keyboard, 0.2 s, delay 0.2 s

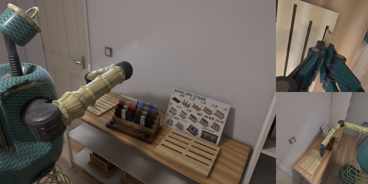R -352 870 1482, -1 100 0, -60 0 -80, 5. Base. Camera 1744, 1 45 89, 100 -3 0

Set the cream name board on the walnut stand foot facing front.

> d2 r8 s1 x5
